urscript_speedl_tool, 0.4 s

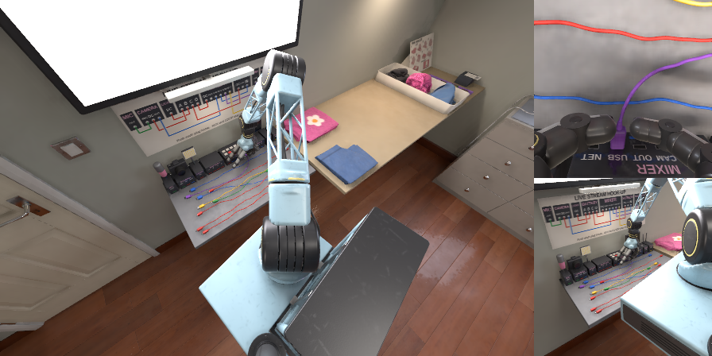R -127 946 856, -10 100 -1, -77 -8 -63, 12, tips 0 -19 157, 30 124 158, 0 17 160, -30 124 157. Base. Camera 994, 0 81 58, 100 0 0

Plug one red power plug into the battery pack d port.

speedl(in_tool([0.007, 0.002, -0.024, 0.00, 0.00, 0.00]), a=5)
rq_move(234)
set_thumb([0.000, 0.000, 0.000])
set_index([0.000, 0.000, 0.000])
set_middle([0.000, 0.000, 0.000])
set_ring([0.000, 0.000, 0.000])
set_base([0.000, 0.000, 0.000])
